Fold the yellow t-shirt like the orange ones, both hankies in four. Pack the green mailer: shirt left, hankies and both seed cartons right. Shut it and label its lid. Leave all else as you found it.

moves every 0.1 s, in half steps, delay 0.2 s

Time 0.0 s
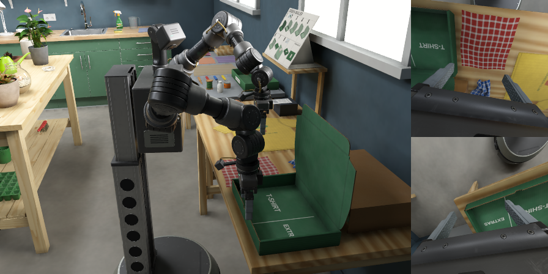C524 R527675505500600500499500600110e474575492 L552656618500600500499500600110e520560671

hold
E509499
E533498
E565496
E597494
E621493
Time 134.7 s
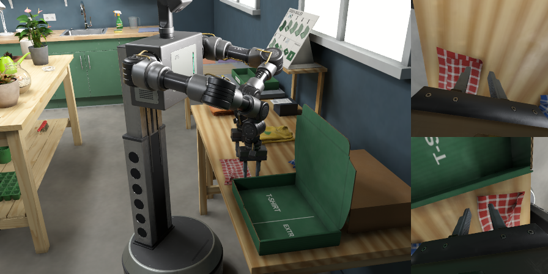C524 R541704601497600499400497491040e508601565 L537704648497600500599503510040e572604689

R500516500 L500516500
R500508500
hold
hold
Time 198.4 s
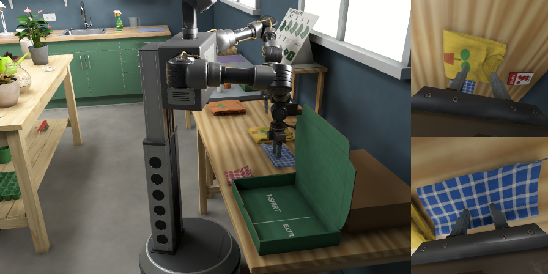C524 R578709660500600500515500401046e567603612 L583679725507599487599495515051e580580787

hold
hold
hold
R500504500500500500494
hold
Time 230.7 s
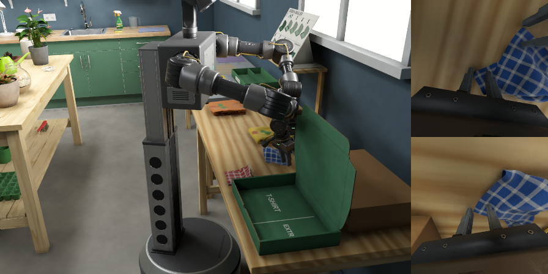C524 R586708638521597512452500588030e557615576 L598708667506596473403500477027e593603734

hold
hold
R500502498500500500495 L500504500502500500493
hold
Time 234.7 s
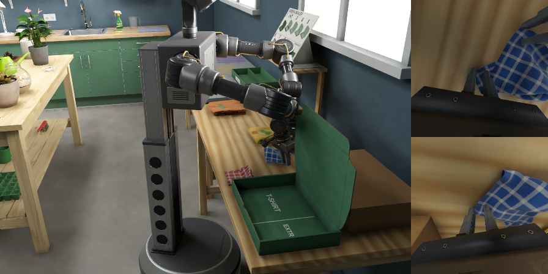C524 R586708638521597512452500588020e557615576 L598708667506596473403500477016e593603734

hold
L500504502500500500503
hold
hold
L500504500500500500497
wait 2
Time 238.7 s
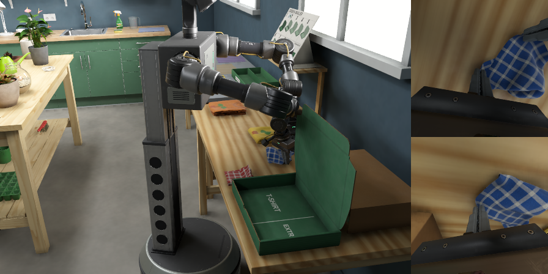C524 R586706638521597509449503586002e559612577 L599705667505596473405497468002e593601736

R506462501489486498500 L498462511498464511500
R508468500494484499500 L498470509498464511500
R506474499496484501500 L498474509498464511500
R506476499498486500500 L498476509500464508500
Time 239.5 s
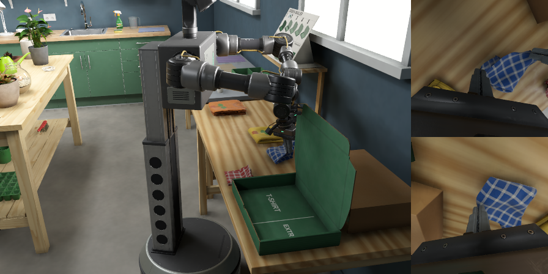C524 R588693638521598505434511574002e562601580 L598693671506596473433483427002e593596745

R506476499500486500500 L496478509500462508500e500486512
R506476499500486500500 L496478509498464509500e500484508
R506478501498484500500 L498478509498464509500
R506478501498484502500 L496478509500464508500
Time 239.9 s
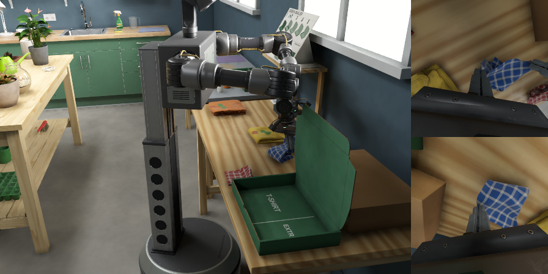C524 R590688638520598506426511566002e561596579 L597688673507596474456479413002e593593747

R506476501498486500500 L498476509500464508500
R506476499498486500500 L498476509500462508500
R506476499498484500500 L496478509498462509500
R506478499500484500500 L496476509497464507500
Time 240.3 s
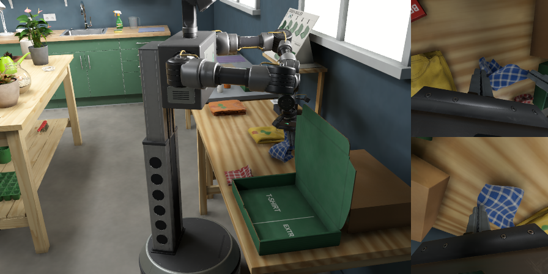C524 R591683638519598507419511558002e561593579 L597683675508596475481476405002e593591749

R506478501500484500500 L496476509497464507500
R506476501500486500500 L498476509497464507500
R506476501498486500500 L498478509498464509500
R506476499498484500500 L496478509498462509500
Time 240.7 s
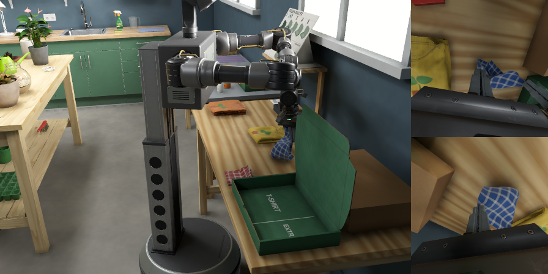C524 R592678638518598509413511548002e561589578 L596678677510596475508474404002e593589751

R506476501500484500500 L495476507497462507500
R508476498500486500500 L495476507497464507500
R506476499500486500500 L497476507497464507500e498478509
R506476499498484500500 L495476507497464507500
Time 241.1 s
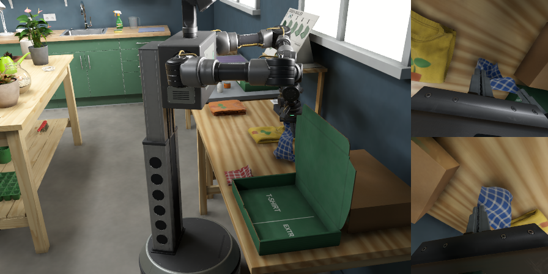C524 R594673638517598510408512538002e561585577 L595673679511596476535473410002e592587753

R506476499498484500500 L496476509497462507500
R506476501500484500500 L496476509497462507500
R504476501500484500500 L496476509496464509500
R506476499500486500500e496472499 L496476509496464509500
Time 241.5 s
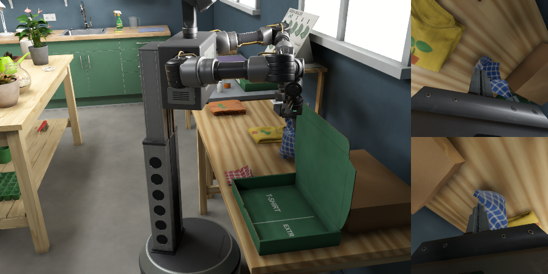C524 R595669637515598511405512528002e560582577 L594669680513596477558474423002e592583754

R504476499500486500500e496472501 L495476507497464507500
R504476499500484500500e496478499 L495476507497464507500
R504476499500484500500e498488500 L495478507495464507500
R506476499500484500500e495484497 L495478507495464507500
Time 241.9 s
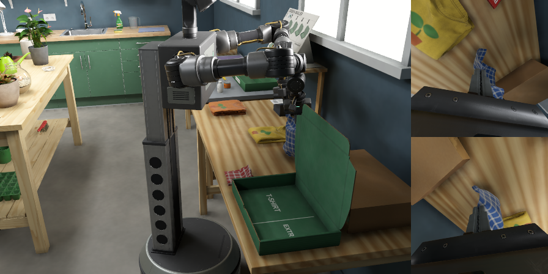C524 R596664637514598513402512518002e559577577 L593664682514596478578475442002e591580755

R506476499500484498500e495484497 L497476505495462507500
R504478499500482498500 L497476505495462507500
R502478500500482498500 L495476507493464507500
R502478500500484500500 L493478507493464507500
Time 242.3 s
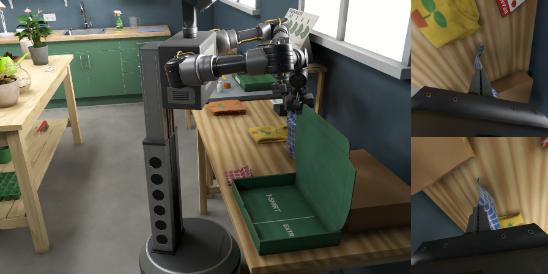C524 R597659637513598514401512506002e558574576 L593659683515596478591478465002e590577756

R502476500502484500500 L495478507495464505500
R504476499502484498500 L495478505495464505500
R504480497500486498500 L495480503495468507500e492468502
R502484500500488500500 L496482503497474505500e492462500
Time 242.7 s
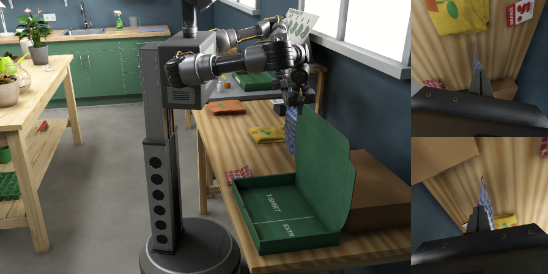C524 R598654637512598516401513494002e557571575 L592654685516596478598481491002e590574758

R502488500500490500500 L497486505499480504500e494472499
R500490500500492500500 L497492505498486502500e496484501
L500496502498492502500
hold
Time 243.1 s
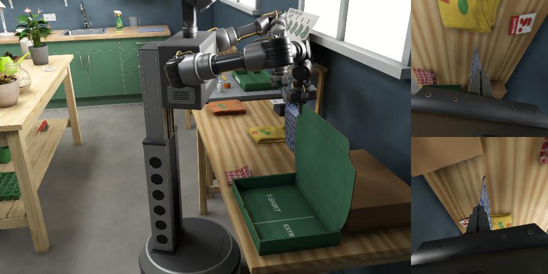C524 R598651637511598517402514486002e557569575 L591651685517596478598485509002e588568758

hold
hold
hold
R500500500
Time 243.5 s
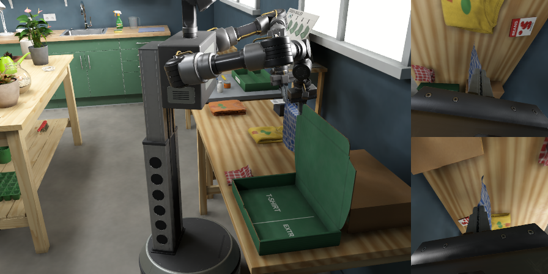C524 R598651637511598518402513485002e557569575 L591651685516596478598486511002e588568758

hold
hold
hold
hold
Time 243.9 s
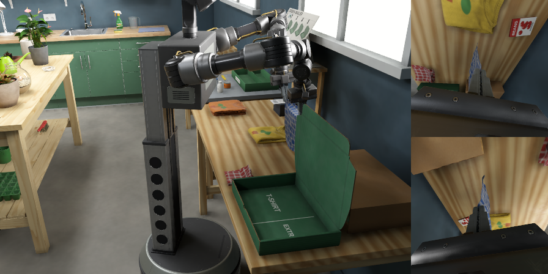C524 R598651637511598518402513485002e557569576 L591651685516596478598486511002e588568758

hold
hold
hold
hold
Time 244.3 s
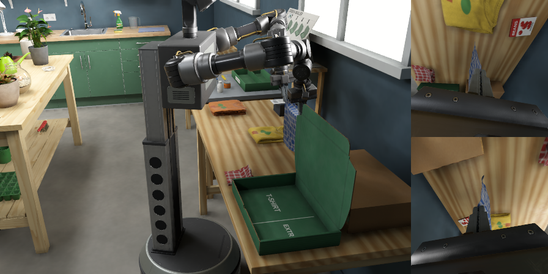C524 R598651637511598518402513485002e557569576 L591651685516596478598486511002e588568758

hold
R496500499 L496502501
R491502498 L490502502502498500500
R487504496498500498500 L486504501
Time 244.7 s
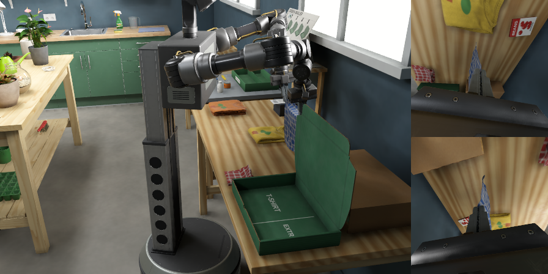C524 R598651637511598518402513485002e557569575 L591651685516596478598486511002e588568758

R485506495 L484504499504498501500
R478506494496500499500 L478506500504498501500
R474508493 L474508501504498501500
R474508493496500499500 L472510502504496501500
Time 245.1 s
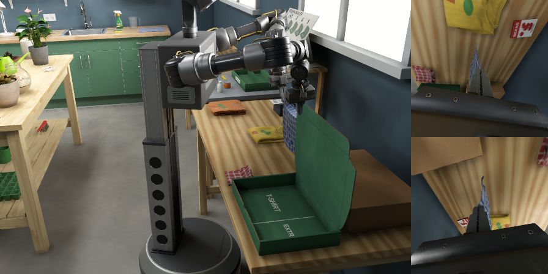C524 R595652636512598517402514485002e556569574 L588652685516597480598486512002e589568756

R474508493496502501500 L474508501504496501500
R476508493496502501500 L476508501504498501500
R480506494496500501500 L480506502504498501500
R485504495 L484506503504498501500e498488482
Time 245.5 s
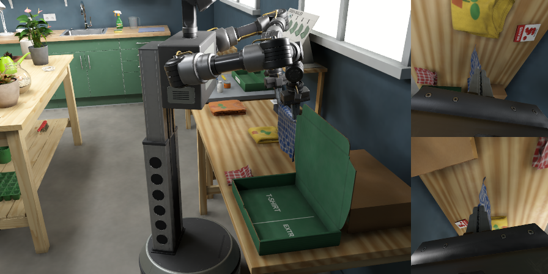C524 R590653636512598514402514486002e556570572 L583653685517597482598486514002e589568751

R489502496496500499500 L488504502504498501500e497482484
R495502495 Le498488490
hold
hold
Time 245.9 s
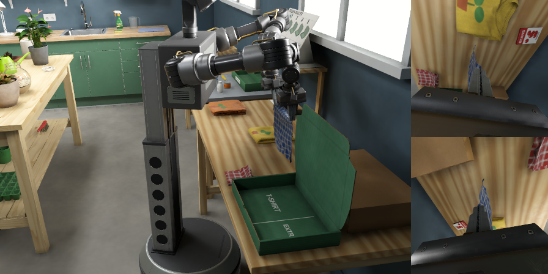C524 R587654635512598513402514486002e555570572 L580654685516597484598486514002e589565748

hold
hold
hold
hold
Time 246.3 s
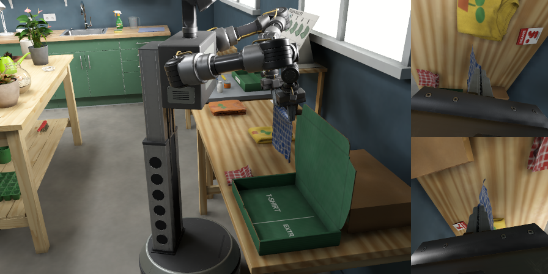C524 R587654635512598513402514486002e555570572 L580654685516597484598486514002e589565748

hold
hold
hold
hold
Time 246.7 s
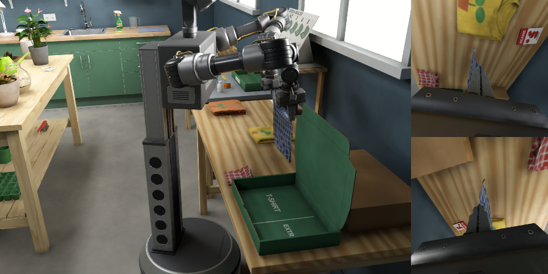C524 R587654635512598513402514486002e555570572 L580654685516597484598486514002e589565748

hold
hold
hold
hold
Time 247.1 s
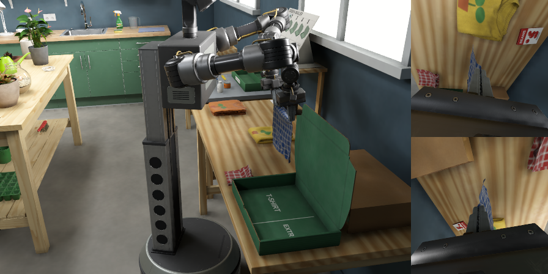C524 R587654635512598513402514486002e555570572 L580654685516597484598486514002e589565748

hold
hold
R504504499 L505504505
R508508498496500499500 L509510504
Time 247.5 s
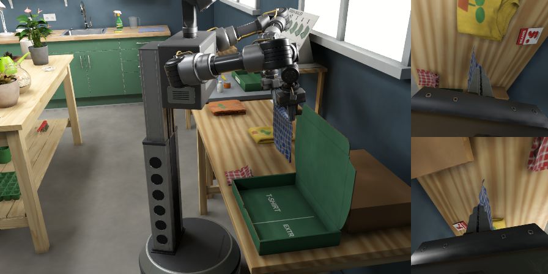C524 R587654635512598513402514486002e555570572 L580654685516597484598486514002e589565748

R516516501493500497500 L515516505504498499500
R521520502491500498500 L521522504505498497500
R527526501493502495500 L527526505
R531530502 L532530506504500497500
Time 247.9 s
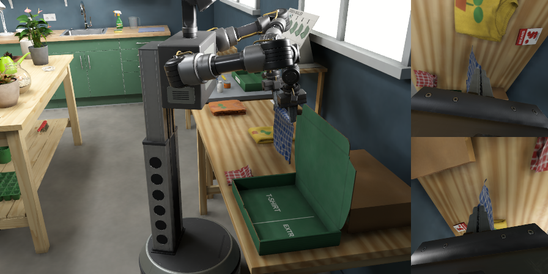C524 R590657636513599510402515485002e557571576 L582657685517598486598485515002e590568748

R535532503497500496500 L534532507504500497500
R537530503499500494500 L534532507505500497500
R535530503e509516516 L536530507505498495500
R535532501499500496500 L536530507
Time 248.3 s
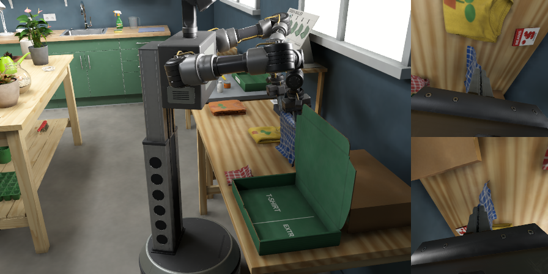C524 R597663637516598508403517486002e560576579 L589663686519598488598483514002e591573748

R535530503499500496500 L534530507504500497500
R535530503499500494500 L535532509504500497500
R537530503 L536532509503500495500
R535530503499500496500 L536532509503498495500e502516502
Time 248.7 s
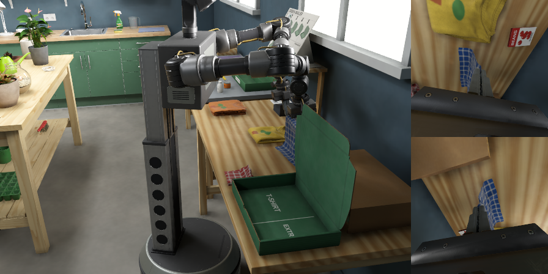C524 R604670638519598508403520486002e562580583 L596670687521597490597481514002e592578748

R535532503499500496500 L536530507501498496500
R535532501499500494500 L534530507501500496500
R535532501501500494500 L534532507501500496500
R533530503 L535532509501500496500
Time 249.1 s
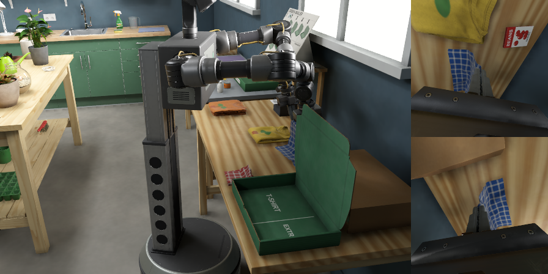C524 R610675639521597509403522486002e563584586 L602675688523597491597478514002e592581748

R531526502499500496500 L530528508501500496500
R525524501 L526524507
R518518500499500496500 L519516504502498498500
R514512499 L513510504502498498500
